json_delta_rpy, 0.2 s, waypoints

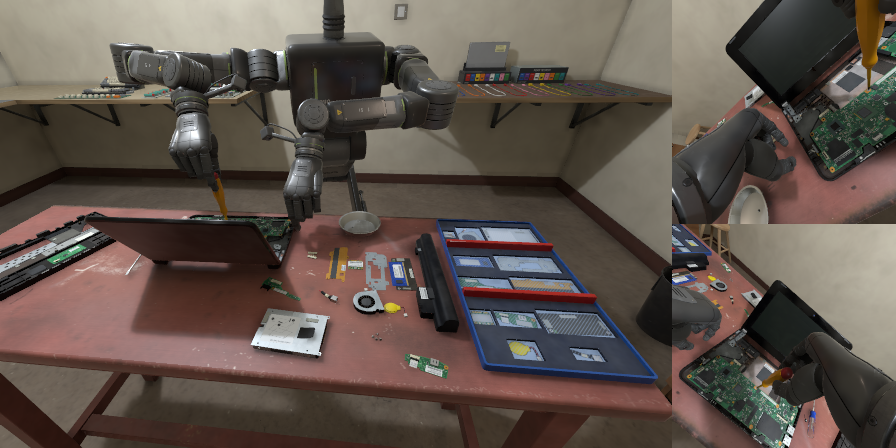R 491 -327 140, 3 10 -99, 100 -5 3, 7, tips 15 31 124, 15 61 126, 7 45 63, -10 43 56, -22 41 51. L 521 -161 44, 0 0 -100, -94 34 0, 9, tips 15 -30 125, 15 -64 126, 6 -43 75, -10 -40 66, -21 -39 60. Base. Camera 1098 -165 399, -83 12 -54, 16 99 -2

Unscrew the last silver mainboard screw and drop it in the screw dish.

{"right": {"position": {"x": 1.2, "y": -0.2, "z": -2.4}, "rotation": {"roll": 0.3, "pitch": -0.4, "yaw": 20.5}, "grip": 0.00, "thumb": {"thumb_x": 0.9, "thumb_y": 9.8, "thumb_z": -2.1}, "index": {"index_x": 1.5, "index_y": -9.9, "index_z": -2.6}, "middle": {"middle_x": -0.1, "middle_y": 0.0, "middle_z": 0.4}, "ring": {"ring_x": -0.2, "ring_y": -0.7, "ring_z": 0.6}, "little": {"little_x": 0.4, "little_y": 0.0, "little_z": 0.0}}, "left": {"position": {"x": 0.1, "y": -0.2, "z": -0.2}, "thumb": {"thumb_x": 0.0, "thumb_y": 0.5, "thumb_z": -0.4}, "index": {"index_x": -0.2, "index_y": 0.1, "index_z": 0.0}, "middle": {"middle_x": -0.2, "middle_y": -0.1, "middle_z": -0.5}, "ring": {"ring_x": -0.1, "ring_y": 0.7, "ring_z": -0.5}, "little": {"little_x": -0.4, "little_y": 0.1, "little_z": -0.7}}, "base": {"forward": 0.0, "left": -0.1, "turn_left": 0.0}}
